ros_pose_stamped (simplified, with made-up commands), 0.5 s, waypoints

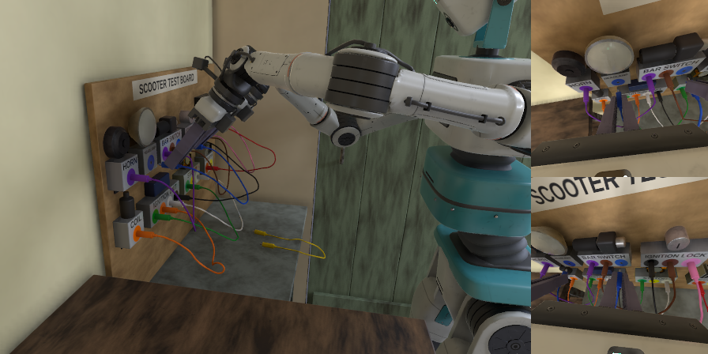R 701 -22 1071, 68 22 -70, 0 -95 -30, 12. L 696 140 1070, 62 6 -79, 0 -100 -7, 12. Base. Camera 372 908 1320, 15 -93 -33, -98 -17 3
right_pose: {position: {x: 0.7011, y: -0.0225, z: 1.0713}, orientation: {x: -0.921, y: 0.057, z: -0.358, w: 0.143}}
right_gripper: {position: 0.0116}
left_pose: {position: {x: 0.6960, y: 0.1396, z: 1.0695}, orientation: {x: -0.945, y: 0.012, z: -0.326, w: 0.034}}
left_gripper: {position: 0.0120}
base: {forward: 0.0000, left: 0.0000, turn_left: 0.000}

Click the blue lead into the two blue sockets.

right_pose: {position: {x: 0.7232, y: -0.0229, z: 1.0691}, orientation: {x: -0.921, y: 0.056, z: -0.358, w: 0.142}}
right_gripper: {position: 0.0005}
left_pose: {position: {x: 0.7132, y: 0.1368, z: 1.0705}, orientation: {x: -0.945, y: 0.011, z: -0.325, w: 0.034}}
left_gripper: {position: 0.0000}
base: {forward: 0.0002, left: 0.0000, turn_left: 0.000}
